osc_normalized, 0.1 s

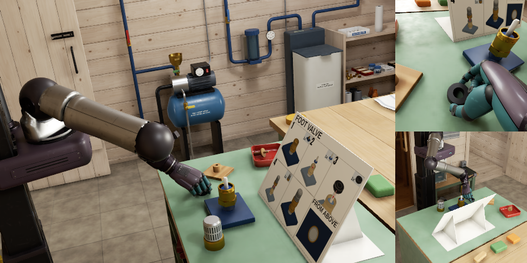R 468 10 18, 38 23 -90, 51 -86 0, 27, tips 15 17 124, 15 74 126, 6 44 71, -10 41 63, -21 39 57. Camera -14 -1262 805, 33 86 -39, 91 -40 -12

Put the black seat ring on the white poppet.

[0.002, -0.002, 0.025, 0.000, 0.000, 0.000, 0.75, 0.000, 0.000, 0.000, 0.000, 0.000, 0.000, 0.000, 0.000, 0.000, 0.000, 0.000, 0.000, -0.002, 0.003, -0.007]
